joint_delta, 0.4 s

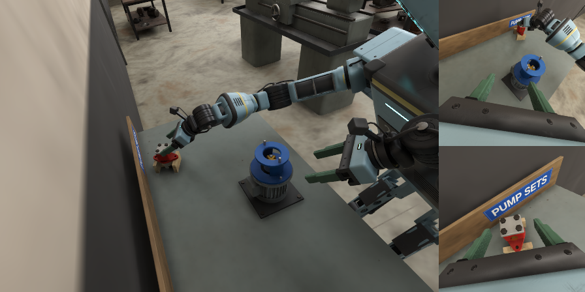R joints 91 26 -50 58 -159 56 44, 811 -333 124, 79 -20 -58, -25 -97 -2, 90. L joints 150 42 -101 140 67 -56 -106, 421 45 289, 59 -49 -64, -64 -77 0, 70. Torso joints 410. Base. Camera 660 361 715, -5 -72 -69, -98 18 -11

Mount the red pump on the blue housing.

R543462390345556379519501 L501500501500501500500500
